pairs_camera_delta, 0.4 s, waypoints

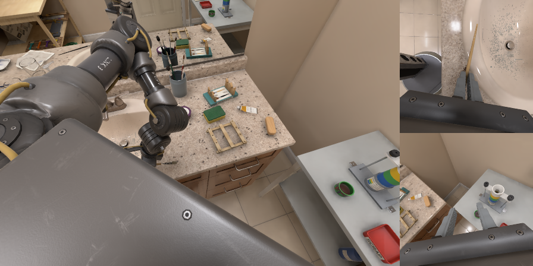R 541 75 390, 27 -18 95, 93 32 -20, 45. L -209 119 661, -38 52 77, -8 -85 53, 6. Base. Head 31 57. Camera 1547, 0 -54 -84

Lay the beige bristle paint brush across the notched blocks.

R: position x=-1 y=-1 z=+0 | L: position x=+49 y=-70 z=+35 rotation rx=+1.7 ry=+14.0 rz=+22.6 grip=-6 | base forward=+0 left=+0 turn_left=+0.0
